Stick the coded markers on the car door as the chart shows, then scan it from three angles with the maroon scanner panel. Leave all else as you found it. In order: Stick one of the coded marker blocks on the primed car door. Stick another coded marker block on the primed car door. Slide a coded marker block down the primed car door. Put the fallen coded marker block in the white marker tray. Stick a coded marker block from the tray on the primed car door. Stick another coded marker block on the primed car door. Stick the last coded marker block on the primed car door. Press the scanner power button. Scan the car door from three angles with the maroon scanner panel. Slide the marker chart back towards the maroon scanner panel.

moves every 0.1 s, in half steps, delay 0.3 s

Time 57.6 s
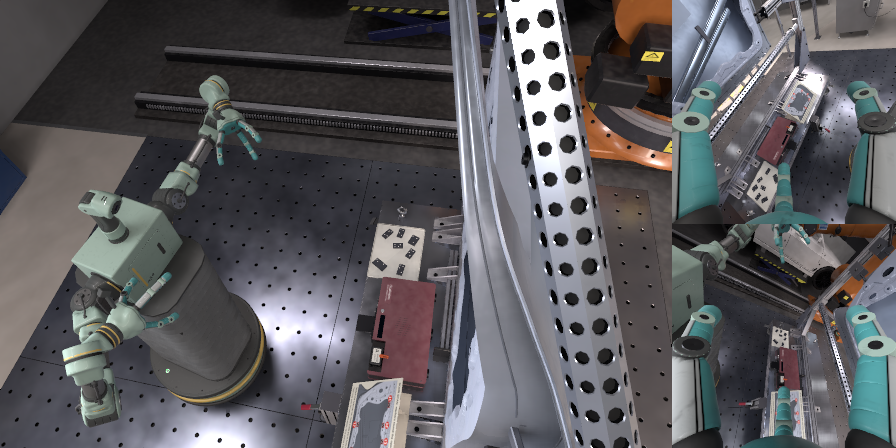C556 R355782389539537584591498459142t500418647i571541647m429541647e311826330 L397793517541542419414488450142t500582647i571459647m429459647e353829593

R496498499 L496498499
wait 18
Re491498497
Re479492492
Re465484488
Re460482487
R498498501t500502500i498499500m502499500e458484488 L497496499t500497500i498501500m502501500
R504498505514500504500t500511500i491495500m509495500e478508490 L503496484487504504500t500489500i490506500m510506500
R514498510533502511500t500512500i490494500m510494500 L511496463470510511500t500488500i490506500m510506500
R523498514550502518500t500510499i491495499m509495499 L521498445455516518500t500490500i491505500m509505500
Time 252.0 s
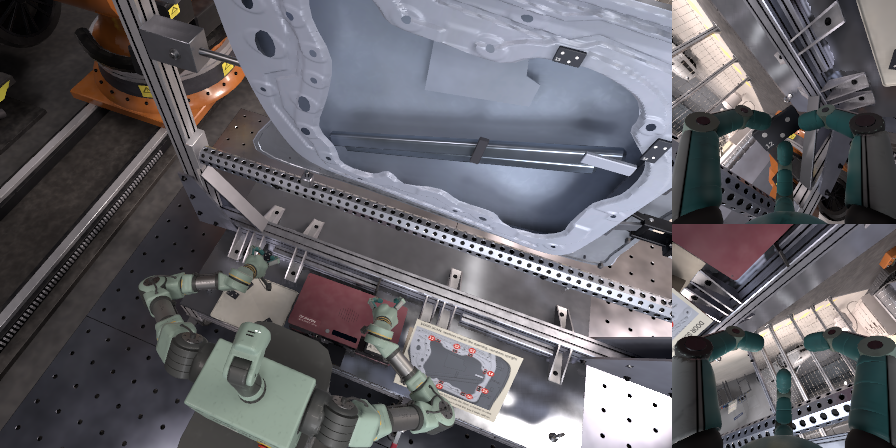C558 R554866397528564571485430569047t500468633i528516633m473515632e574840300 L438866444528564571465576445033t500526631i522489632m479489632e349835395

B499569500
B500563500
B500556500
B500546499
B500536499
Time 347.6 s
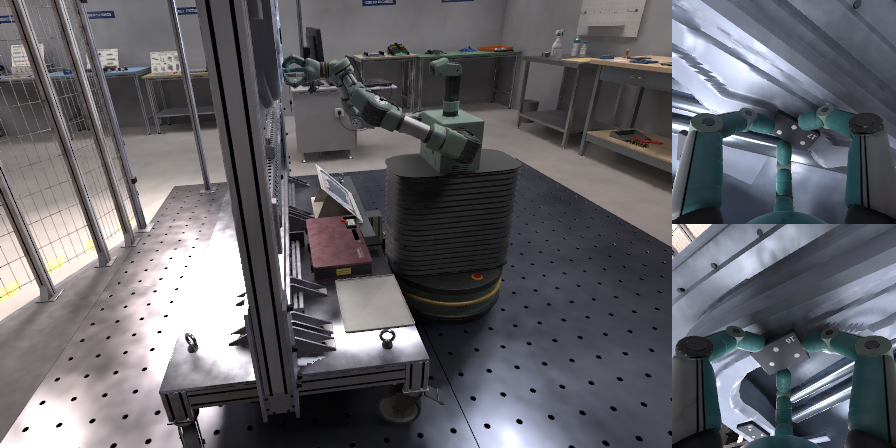C526 R439551760400501490504414450045t500468632i526514633m474514632e529610783 L446540684400498500499586448030t500526633i517490631m479488633e536572629

hold
R500496498500502500500 L504498498t500496499i499500500m504504498
R500496496500504500500
R498496496500502500500 L506498498
Lm503504498
R502496500500498500500 Li501500500
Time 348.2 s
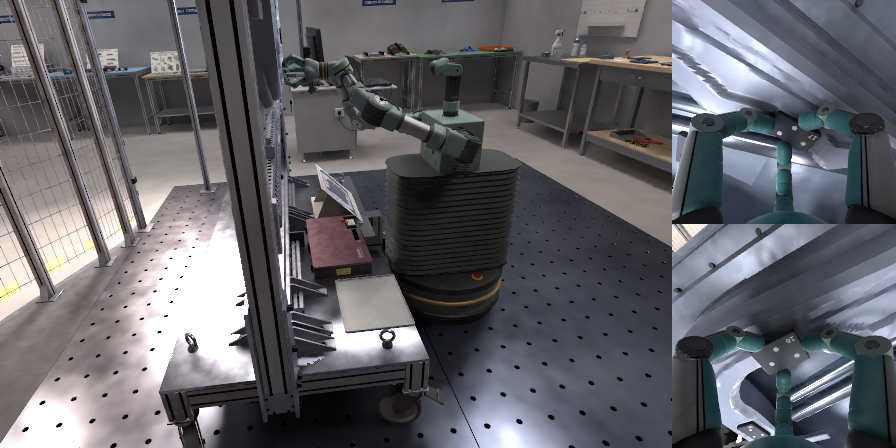C526 R439551760401499490506414450045t500468632i526514633m474514632e530611783 L446540684400498500499586448030t500526633i517490631m479488633e536572629

Lm502504498
hold
hold
hold
hold
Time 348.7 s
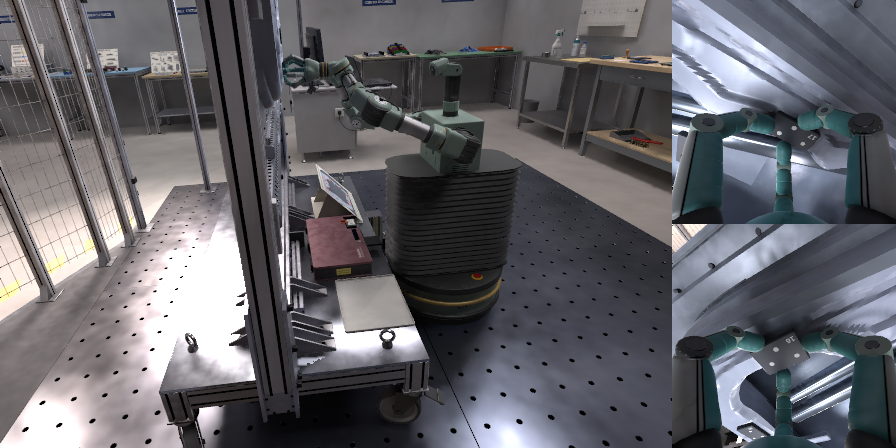C526 R438551760401499490506413450045t500468632i526514633m474514632e530611783 L446540684400498500499586448030t500525633i517490631m479488633e536572629

hold
L506496498
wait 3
R500496498 L504496498t500498499m501502499
R496496496 Lt500500499m500499500
R492496496 Lt500502500i501499500m499499500
R490496496 L510496498t500503500i503498500m497498500
L526496501t500504500i504498500m496498500
L548498503t500505500i508495501m495497500
L580498506e501496478
L600498507e503494476
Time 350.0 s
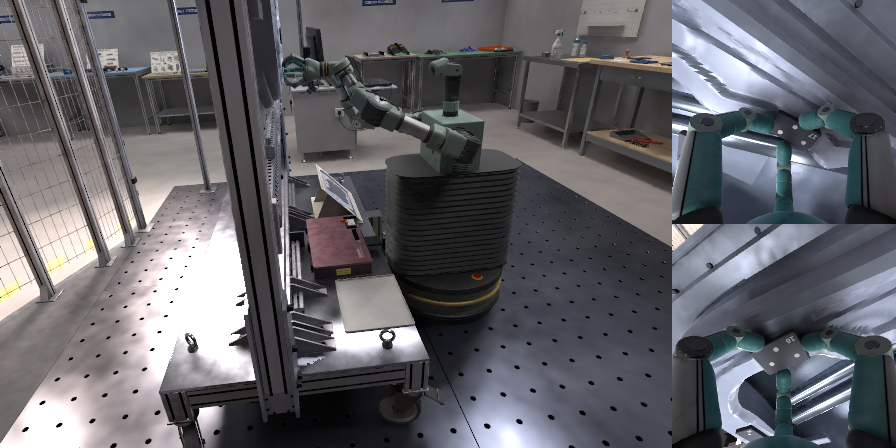C526 R437551760401499490506414450045t500468632i526514633m474514633e529610782 L446540684400498500499586448033t500527633i518490631m478487633e536572629

L582496505i503498501
L548498503
hold
hold
hold
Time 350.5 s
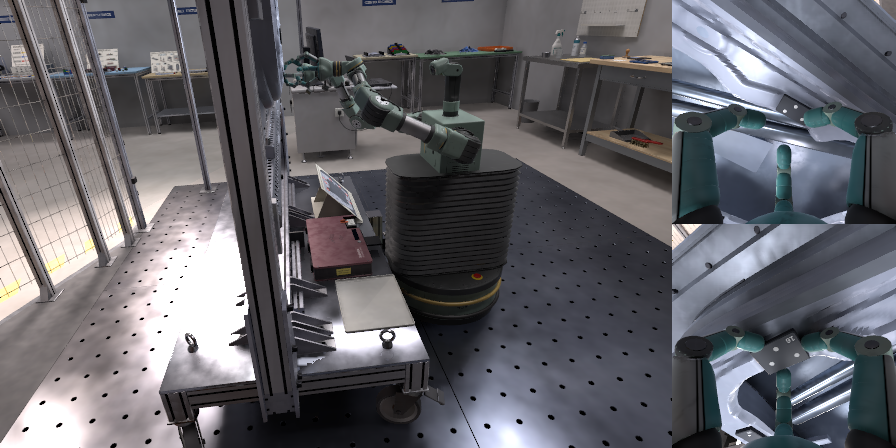C526 R437551760401499490506413450044t500468632i526514633m474514632e529610782 L462540686400498500498586448047t500532633i526485632m473484633e536571624

hold
hold
hold
hold
L500498498
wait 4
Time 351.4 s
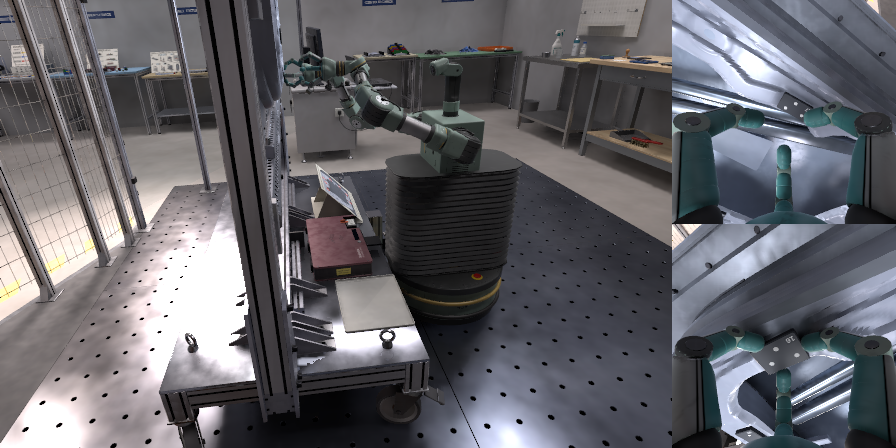C526 R437551760401499490506413450044t500468632i526514633m474514632e529610782 L462540686400498500499586448047t500532633i527484632m473484633e536571625

R504496498
R508496498
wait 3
R504496498m503497499
Rt500501500i500499500m501499500
Rt500499501i501501500m499500500
R510496500t500498502i502501500m498501500
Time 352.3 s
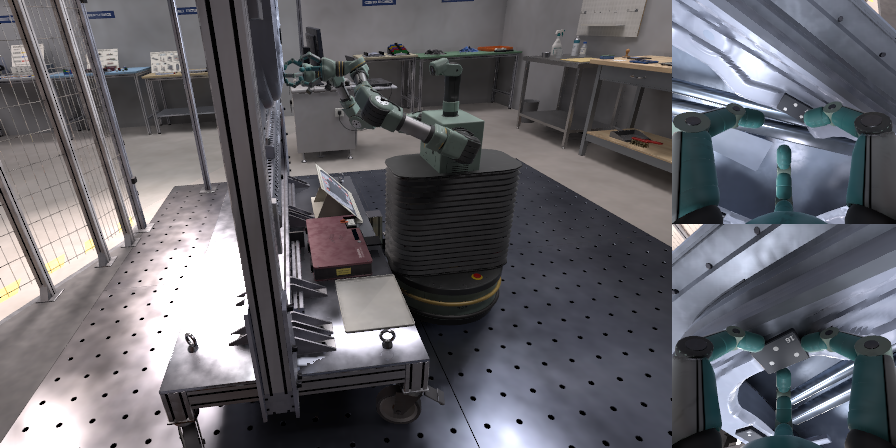C526 R437551759401499490506413450044t500468632i526514633m474514633e529610782 L462540686400498500499586448047t500532633i527484632m473484633e536571625

R526498501t500498503
R548498503t500499501i503502502m497502502
R580496506
R600496509
R584496507i500501500
hold
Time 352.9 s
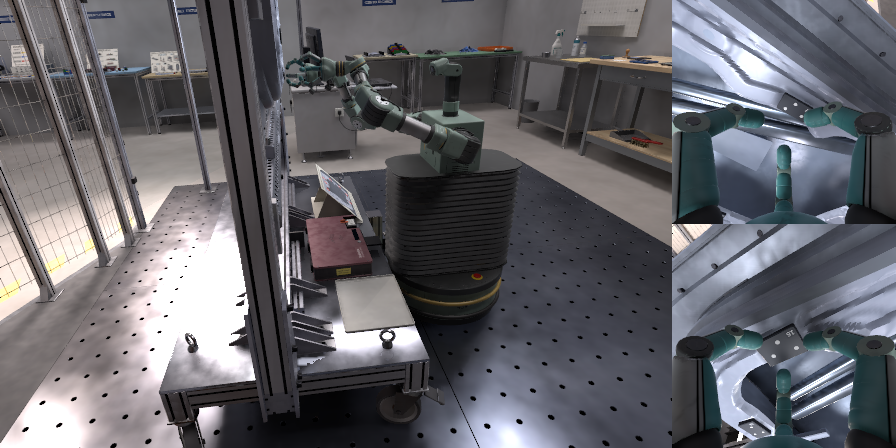C526 R442551760401499490506413450050t500466635i528515634m472516634e530611784 L462540686400498500499586448047t500532633i527484632m473484633e536571625

R516496498
hold
hold
hold
hold
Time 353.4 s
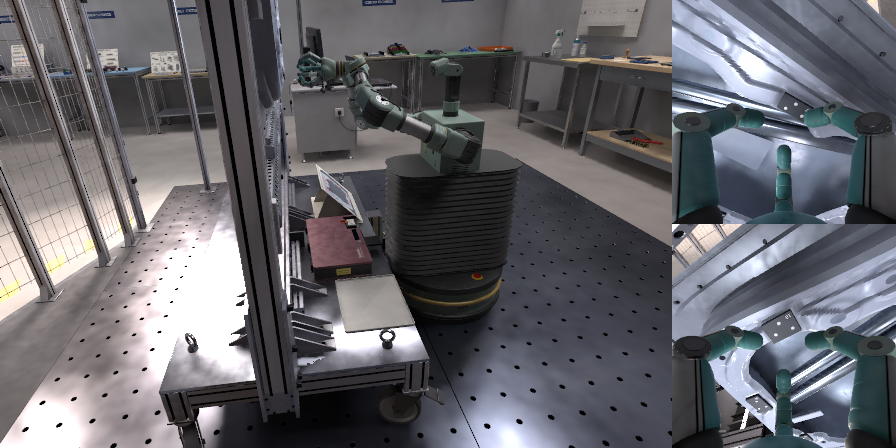C526 R454551761401499490506413450051t500467634i529517634m471516635e535613791 L462540686400498500499586448047t500532633i527484632m473484633e536571625

R526536493482498487500t500498502i504502505m497502504 L528530487506502496500t500501502i504498505m496498505
R548578487465498473500t500492510i509505511m490506511 L551566474514506490500t500506509i509495513m491495512
R561612482449500460500t500481512i516509511m484509511 L563600462520508485500t500519513i517490513m483490512e478566431
R557622478447502456500t500476508i521512507m479512507 L559612458523510483500t500525510i522487508m479487508e480572427
R543624475445502454500t500473503i523514502m478513502 L547618457523508483500t500527504i523487502m477486502
R533628473445504454500t500472500i524514500m477514500 L537624457523508481500t500528501i524486500m476486500
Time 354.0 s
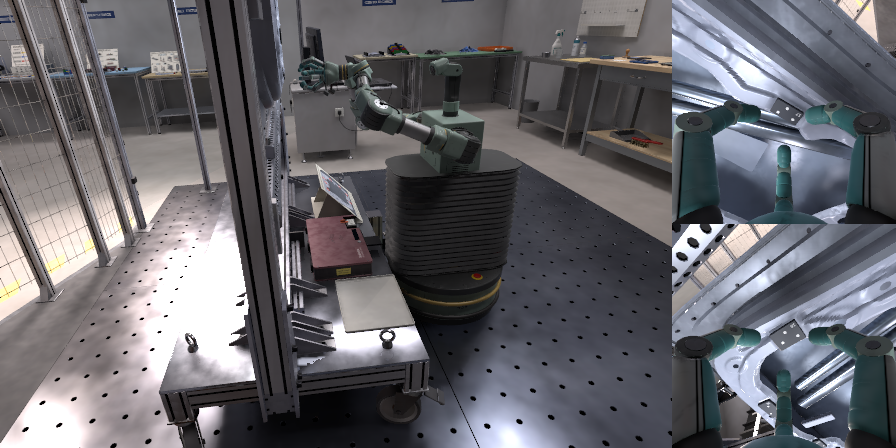C526 R458559761401506489499408460066t500461641i536520642m464521643e537614793 L467546684400501502500588452061t500536639i534480642m466480642e535574622

R525630471445506452500t500480500i518511499m482511499e523536517 L529626459523508481500t500523500i519489500m481489500
R521630471447510452500t500488499 L523626459523508479500
R517630469449512452500i504502500 L519626461521508479500
R515630468451514452500t500498500 L515628462521506479500t500502500m499500500
R511632466451516450500 L513628464519506479500
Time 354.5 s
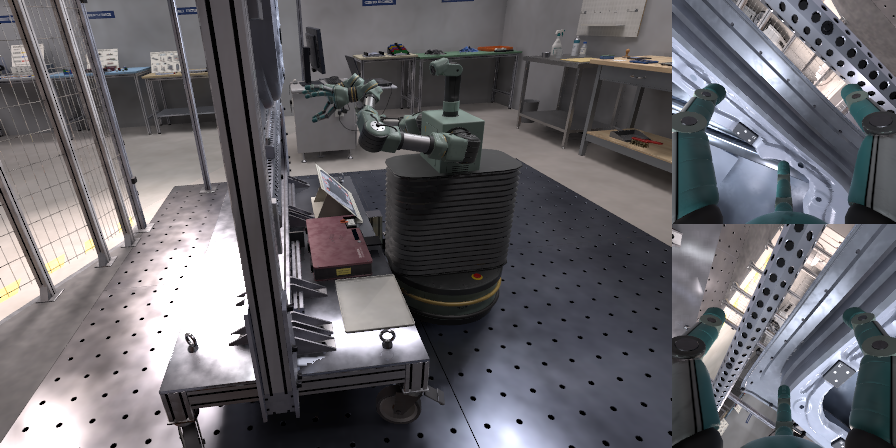C526 R466586755407532484468405498142t500421647i569540646m431540647e545621800 L475572676401513510509594466142t500579647i569460647m431460647e531590607

R511632464451516450500e508540496 L511628464519506477500
R509632462453518451500 L509628466519506477500
R507630462455520451500 L507628466519506475500t500499500
R503628462458522449500 L505630468519506475500e532586447
R501626462460524449500 L503628468517506475500
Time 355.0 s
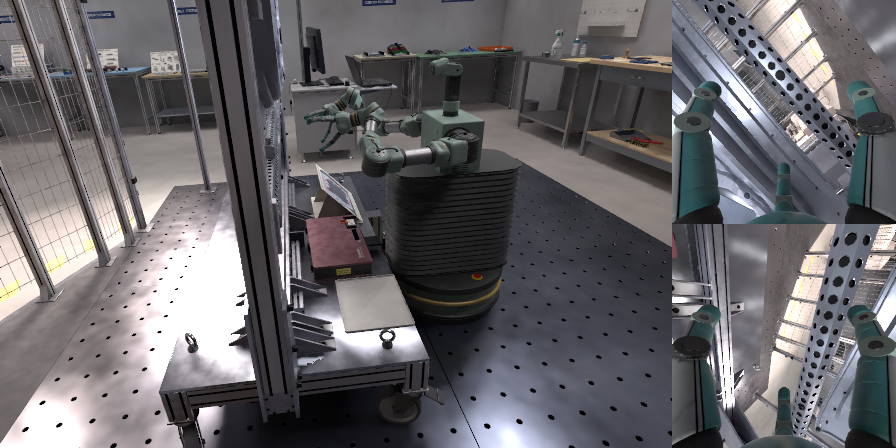C526 R469615749420555477440427534142t500417647i571541647m429541646e548628802 L478599669405526517523595479142t500583647i571459647m429459647e532609596

R501624460462526447500 L501628468517506473500
R499624460464528447500 L499630470517506473500
R497620458464528447500e483544463 L497630470517506471500
R495620458466528447500e481548457 L497630470517504469500
R493616458468528445500 L501628470517504467500
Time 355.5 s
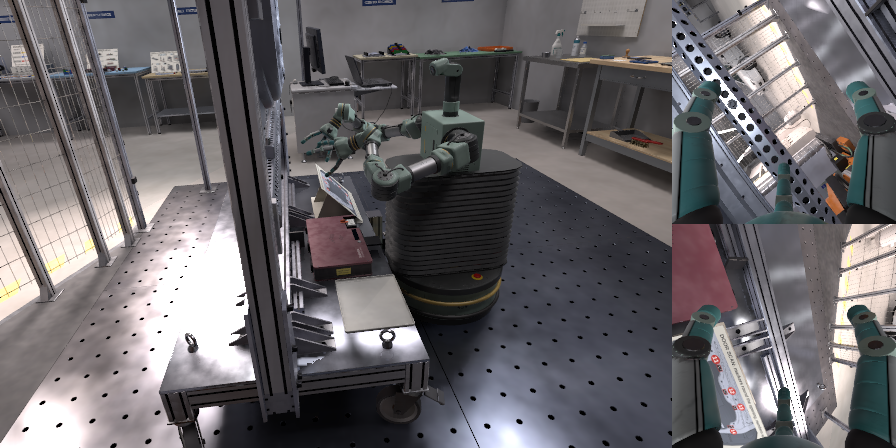C526 R469643741439574470429467562142t500417647i571541647m429541646e548636799 L478627663412541525539591490142t500582647i571459647m429459647e539627585

R493614458470530445500 L509626470517504467500
R495610458472532443500 L531620473517504467500
R501606458474532443500 L553612478515504466500
R511602460476532443500 L575604482515502466500
R525598463478532443500e489536460 L589598485513502466500
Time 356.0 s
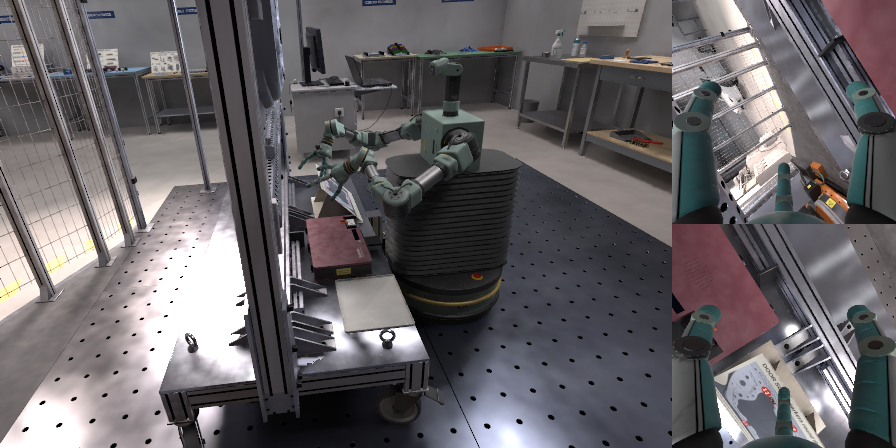C526 R469668732464584460439511579142t500417647i571541647m429541646e545645792 L478655657424556534559581499142t500582647i571459647m429459647e548642576

R545598465480532443500m502500501 L594594487513500466500
R559596466482530445500m505500502 L592584487511502468500
R549568475487522462500m507500503 L568558492509500476500
L538528495
Rm502499501
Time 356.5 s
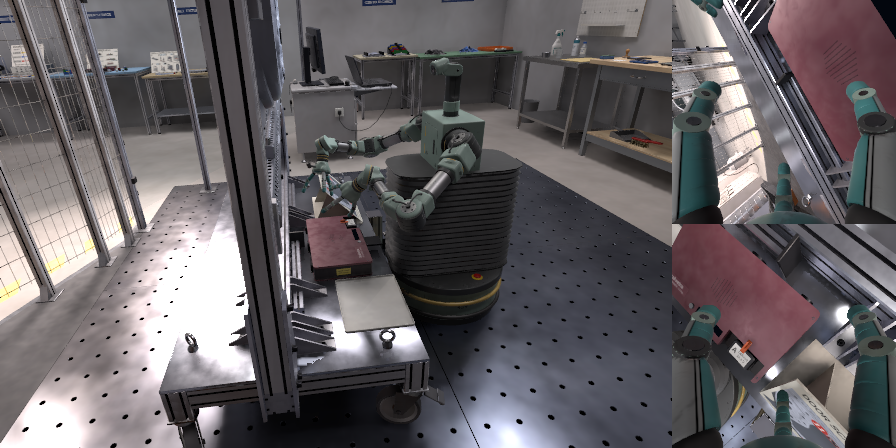C526 R474689724490587452471544585142t500417647i571541647m425541645e541651783 L495677653440568541577564506142t500582647i571459647m429459647e560651569

Rm499499500
hold
hold
hold
hold
R500496502 L500498502
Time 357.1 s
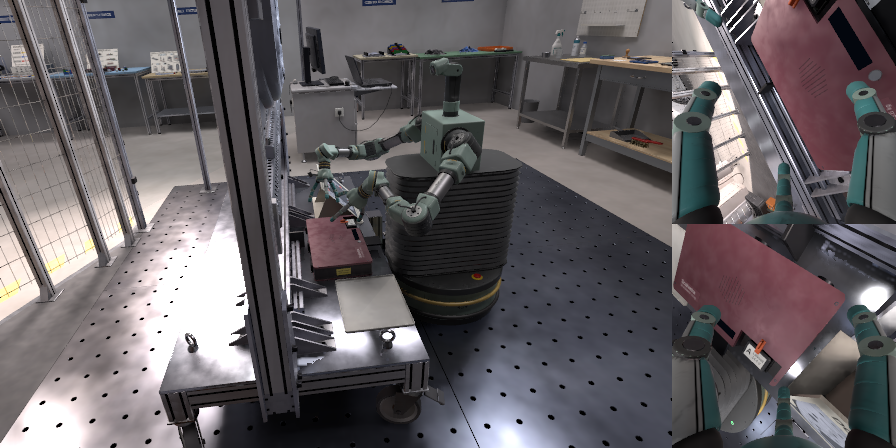C526 R479696721497586448484551585142t500418647i571541647m429540647e543654783 L501683653445572543581558507142t500582647i571459647m429459647e565654566

hold
hold
R502498500
R502498500
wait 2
L502534502
L502572504
L502608504
L502612502500502500500
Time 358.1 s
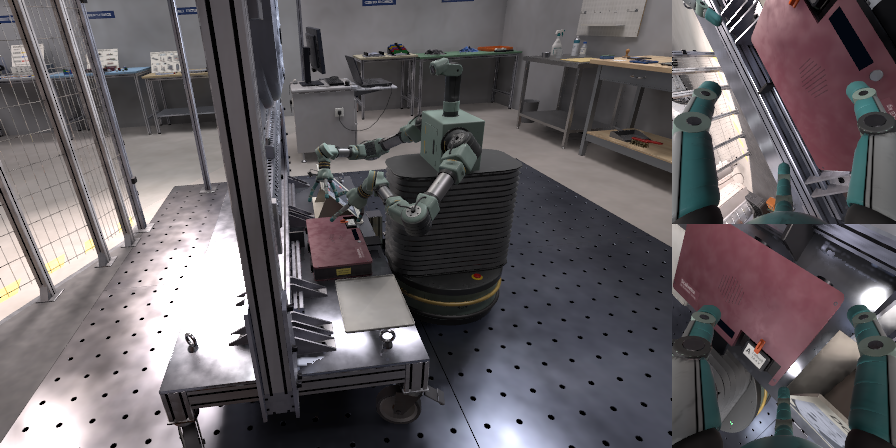C526 R479696722497586448484551585142t500418647i571541647m429540647e543654783 L501683653445572543581558507142t500582647i571459647m429459647e564654566

L502596500
L504572500
L502550500
R502498500498500500500 L502536500
L502522500
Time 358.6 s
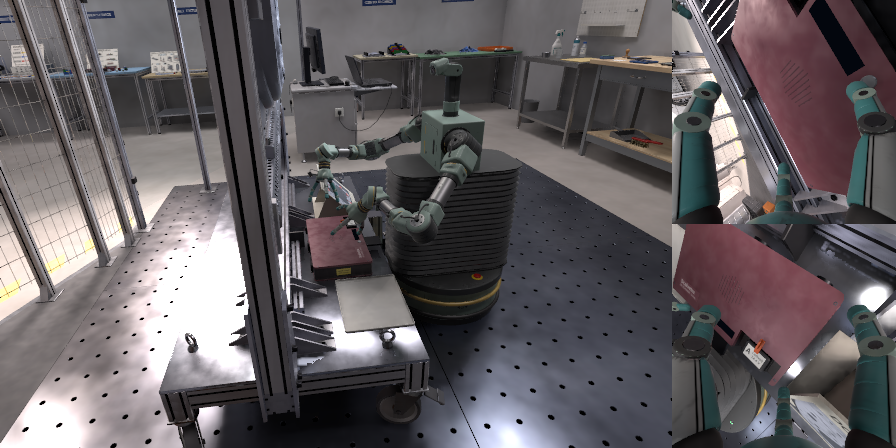C526 R479696722497586448484551585142t500418647i571541647m429540647e543654783 L501703654446572544582557507142t500582647i571459647m429459647e571665569

L502506500
L500480498
L498448498500498500500t500503499e480474491
L496416490504492496500e473458483
L497404482508482488500e471448479
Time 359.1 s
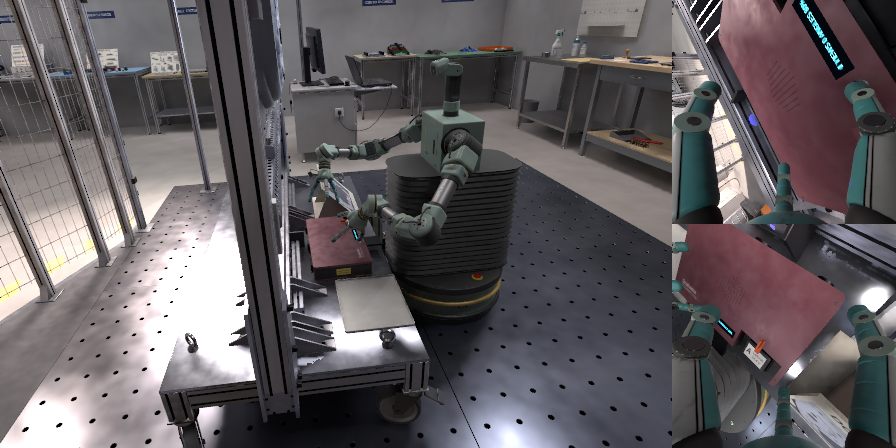C526 R479696722497585448484551584142t500418647i571541647m429540647e543655783 L502708654447572544582557507142t500580647i571459647m429459647e573666570

L495428466515468476500
L491458454521456465500
R502498500 L490486446525448457500
L488498442527446453500
L488500440527444453500
